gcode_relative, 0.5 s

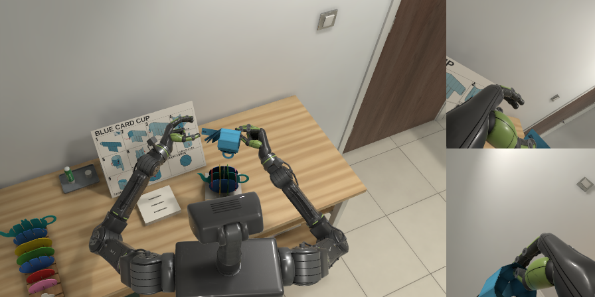R 568 -81 376, 38 92 7, 85 -38 35, 0, tips 15 41 124, 23 50 126, 7 51 125, -10 43 56, -22 42 51. L 613 79 355, 28 -96 0, -96 -28 1, 64, tips 15 -7 124, 24 -86 126, 7 -86 126, -10 -40 66, -21 -39 60. Base. Camera -498 86 1643, 62 -7 -79, -7 -100 3

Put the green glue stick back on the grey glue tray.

T1 G91 G1 X0.1 Y0.4 Z0.0
T2 G91 G1 X-5.8 Y-17.2 Z-3.9 A0.5 B2.5 C-0.5 S63.6
